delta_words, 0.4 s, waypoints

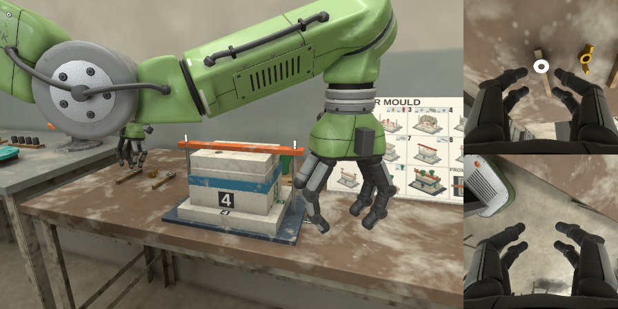R 148 208 368, 0 100 0, 100 0 9, 48, tips 18 -32 147, 18 32 147, -18 31 147, -18 -31 147. L -382 321 994, -12 98 -17, 80 0 -59, 42, tips 18 29 147, 18 -29 147, -18 -29 147, -18 29 147. Base. Camera 371, -1 29 96, 100 4 0

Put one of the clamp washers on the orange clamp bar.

R right 0 open 1t500500500i500500500m500500500r500500500 L right 2 near 1 tipaway 0 open 1t500500500i500499500m500499500r500501500 B500500500
